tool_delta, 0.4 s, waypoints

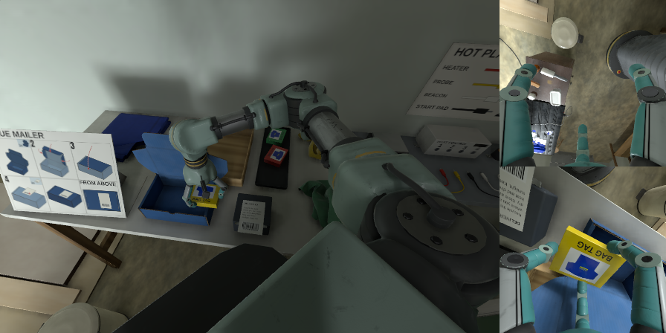R -140 563 377, 0 100 0, -99 0 17, 81, tips 0 -49 146, 44 24 146, -42 23 146. L -578 332 -70, 0 100 0, 79 0 61, 142, tips 0 82 147, 71 -41 147, -71 -41 147. Base. Head -38 49. Camera 690, 0 75 66, 100 0 0

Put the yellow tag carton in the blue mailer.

R500602503499500500485t500508499i482494497m517495497 L500500500500500500500 B500500500
